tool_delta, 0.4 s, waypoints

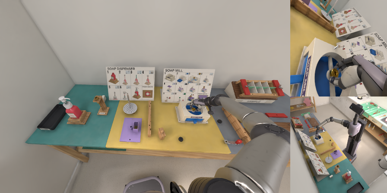R 372 596 447, 0 100 3, -69 -2 73, 19, tips 14 23 104, 20 54 105, 6 53 105, -9 37 47. Base. Head -12 46. Camera 681, 0 72 70, 100 0 0

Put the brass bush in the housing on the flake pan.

R500500504500500500498t500499500i500501500m500501500r500500500 B500500500
